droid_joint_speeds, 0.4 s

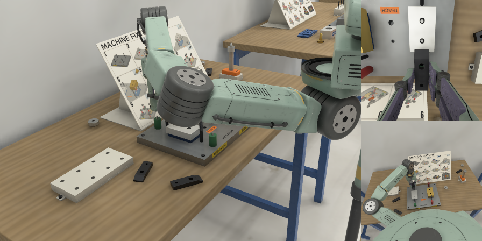R joints -46 105 75 105 71 100 133, 681 -76 109, 0 0 -100, 28 96 0, 26. Torso joints 606. Base. Camera 241 872 581, 33 -83 -45, -94 -35 -6

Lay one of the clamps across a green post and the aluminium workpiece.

[-0.01, -0.03, 0.04, 0.03, 0.04, -0.03, -0.01, 0.84, 0.000, 0.000, 0.000, 0.000]
